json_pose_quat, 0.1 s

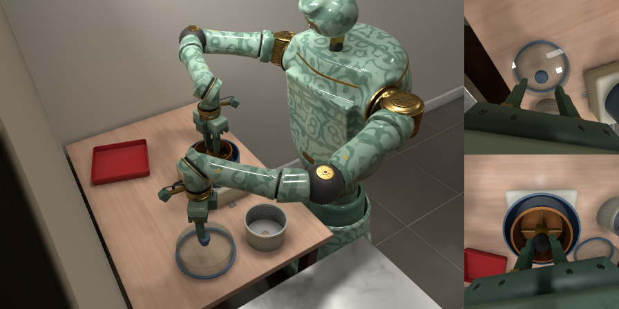R 457 -126 935, 0 -1 -100, -21 98 -1, 31. L 620 105 892, 0 -1 -100, -56 -83 1, 56. Base. Camera 877 724 1695, -38 -66 -65, -85 52 -3
{"right": {"position": [0.457, -0.126, 0.935], "rotation": [0.001, 0.104, -0.995, 0.003], "gripper": 0.031}, "left": {"position": [0.620, 0.105, 0.892], "rotation": [0.004, 0.955, -0.295, 0.002], "gripper": 0.056}, "base": [0.000, 0.000, 0.000]}

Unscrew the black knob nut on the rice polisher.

{"right": {"rotation": [0.003, 0.345, -0.939, -0.003], "gripper": 0.000}}
